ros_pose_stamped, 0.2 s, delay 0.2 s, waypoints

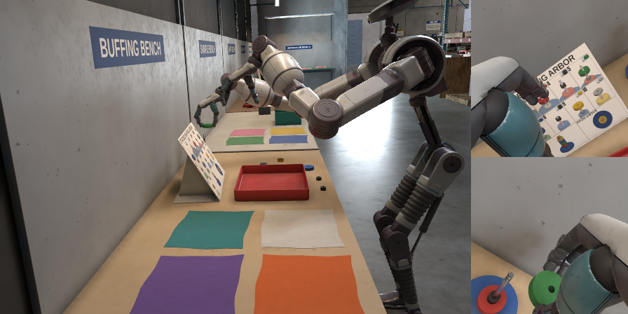R 993 -210 220, 4 1 -100, 100 0 4, 47, tips 21 23 153, 30 90 154, 6 91 154. L 776 150 375, 0 0 -100, -100 0 0, 119, tips 22 14 152, 30 -130 154, 6 -130 154. Base. Camera 614 2005 586, 10 -96 -24, -99 -9 -5
right_pose: {position: {x: 0.9930, y: -0.2100, z: 0.2196}, orientation: {x: 0.706, y: 0.708, z: 0.019, w: 0.012}}
right_gripper: {position: 0.0471}
right_thumb: {thumb_x: 0.0212, thumb_y: 0.0230, thumb_z: 0.1533}
right_index: {index_x: 0.0299, index_y: 0.0904, index_z: 0.1545}
right_middle: {middle_x: 0.0055, middle_y: 0.0905, middle_z: 0.1541}
left_pose: {position: {x: 0.7764, y: 0.1505, z: 0.3754}, orientation: {x: -0.707, y: 0.707, z: 0.001, w: 0.001}}
left_gripper: {position: 0.1190}
left_thumb: {thumb_x: 0.0216, thumb_y: 0.0136, thumb_z: 0.1519}
left_index: {index_x: 0.0299, index_y: -0.1296, index_z: 0.1536}
left_middle: {middle_x: 0.0058, middle_y: -0.1301, middle_z: 0.1545}
base: {forward: 0.0000, left: 0.0000, turn_left: 0.000}

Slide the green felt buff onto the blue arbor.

right_pose: {position: {x: 1.0059, y: -0.1564, z: 0.2060}, orientation: {x: 0.706, y: 0.708, z: 0.023, w: 0.015}}
right_gripper: {position: 0.0333}
right_thumb: {thumb_x: 0.0223, thumb_y: 0.0373, thumb_z: 0.1512}
right_index: {index_x: 0.0292, index_y: 0.0813, index_z: 0.1535}
right_middle: {middle_x: 0.0058, middle_y: 0.0866, middle_z: 0.1532}
left_pose: {position: {x: 0.7768, y: 0.1501, z: 0.3753}, orientation: {x: -0.707, y: 0.707, z: 0.000, w: 0.000}}
base: {forward: -0.0008, left: 0.0002, turn_left: 0.000}
